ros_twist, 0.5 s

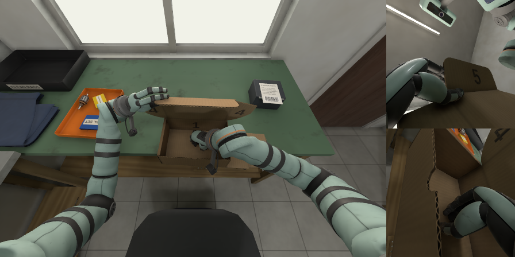R 411 -21 776, 8 -3 -100, 66 75 3, 15, tips 13 25 104, 18 52 106, 4 52 105. L 456 76 982, 24 -97 -1, 45 12 -89, 21, tips 19 -32 104, 16 -62 106, 3 -70 105. Base. Head 0 45. Camera 188 1 1262, 52 0 -85, 0 -100 0

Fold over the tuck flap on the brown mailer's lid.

right_twist: {linear: {x: 0.000, y: 0.000, z: 0.000}, angular: {x: 0.00, y: 0.00, z: 0.00}}
right_gripper: {position: 0.022}
right_thumb: {thumb_x: -0.002, thumb_y: 0.003, thumb_z: 0.000}
right_index: {index_x: -0.001, index_y: -0.002, index_z: -0.002}
right_middle: {middle_x: 0.000, middle_y: 0.000, middle_z: 0.000}
left_twist: {linear: {x: -0.011, y: 0.002, z: -0.023}, angular: {x: 0.08, y: -0.53, z: -0.04}}
left_gripper: {position: 0.042}
left_thumb: {thumb_x: -0.005, thumb_y: 0.048, thumb_z: 0.006}
left_index: {index_x: 0.000, index_y: -0.025, index_z: 0.001}
left_middle: {middle_x: 0.000, middle_y: -0.004, middle_z: 0.001}
cmd_vel: {linear: {x: 0.000, y: 0.000}, angular: {z: 0.000}}
head: {pan: 0.00, tilt: 0.00}
